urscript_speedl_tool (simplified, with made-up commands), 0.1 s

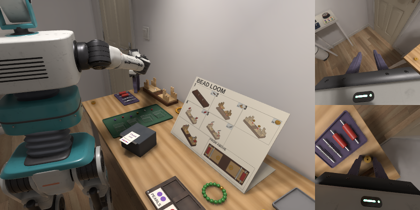R -161 568 1298, 0 100 0, 23 0 97, 42. L -829 272 1090, -2 71 70, 100 0 4, 46. Camera 586, -1 47 88, 100 2 0

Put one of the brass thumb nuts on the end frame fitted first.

right: speedl(in_tool([0.000, 0.000, 0.004, 0.00, 0.00, 0.09]), a=5)
right: rq_move(226)
left: speedl(in_tool([0.000, 0.000, 0.000, 0.00, 0.00, 0.00]), a=5)
left: rq_move(163)
